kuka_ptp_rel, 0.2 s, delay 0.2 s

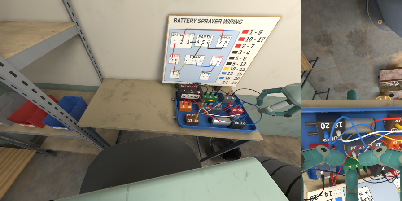R joints 123 110 -93 119 -121 131 99, 255 -499 192, 23 26 -94, 63 70 35, 23, tips 0 -19 133, 16 9 132, -17 10 133. L joints 166 79 -116 129 -121 164 -107, 220 383 326, 0 0 -100, 0 -100 0, 142, tips 0 82 147, 71 -41 147, -71 -41 147. Torso joints 352. Base. Head -10 50. Camera 98 -14 533, 63 -11 -77, -17 -99 0

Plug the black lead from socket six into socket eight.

R: PTP_REL {A1 0.44, A2 1.63, A3 -1.59, A4 1.58, A5 0.46, A6 -2.08, A7 1.61}
L: PTP_REL {A1 0.08, A2 0.00, A3 -0.04, A4 0.00, A5 -0.04, A6 0.07, A7 -0.07}
